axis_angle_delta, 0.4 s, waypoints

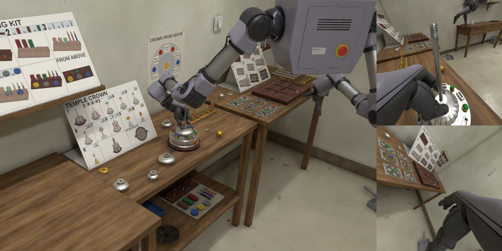R 308 -283 188, 12 -38 -92, 92 -30 25, 96, tips 15 -12 123, 26 105 124, 5 106 125, -16 106 122, -40 102 103. L 343 387 97, -45 -21 -87, -53 85 7, 12, tips 15 -24 125, 21 -58 126, 5 -45 62, -12 -43 55, -28 -40 51. Base. Camera -1170 741 888, 87 -21 -45, -21 -98 5

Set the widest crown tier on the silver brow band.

right position: 0.1 0.0 0.0; rotation: 1.00 0.04 0.00 0.9; thumb: 0.0 0.0 0.0
left position: 0.2 0.2 0.4; rotation: 0.86 -0.50 0.10 0.4; gripper: 1.4; thumb: 0.0 0.1 0.0; index: 0.0 -0.1 0.0; ring: 0.0 0.1 0.1; little: 0.0 0.0 0.0
base: 0.0 0.0 0.0
